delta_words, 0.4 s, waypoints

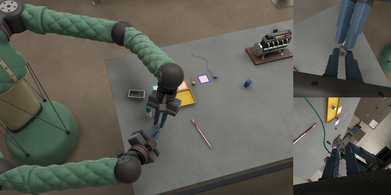R 3 879 409, 43 40 81, -54 -60 58, 14. L 18 873 439, -19 91 -37, -90 0 45, 14. Camera 1108, -3 84 54, 100 3 0

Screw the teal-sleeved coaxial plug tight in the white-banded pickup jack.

R left 3 up 3 near 5 tipnear 3 ccw 2 tipright 5 open 46 L right 0 close 14
